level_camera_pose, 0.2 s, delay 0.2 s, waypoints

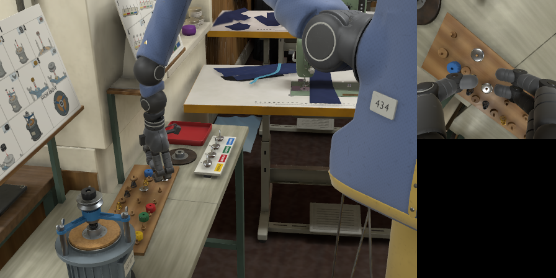R -198 871 1548, -5 99 13, 44 14 -89, 27, tips 0 -26 159, 15 24 160, -15 24 160. Base. Camera 936, -2 44 90, 100 4 0
R451718637495599513544514411027t500500500i500500500m500500500 B500500500

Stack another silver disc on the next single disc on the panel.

R442719634495599511543513411028t500500499i500501500 B500500501
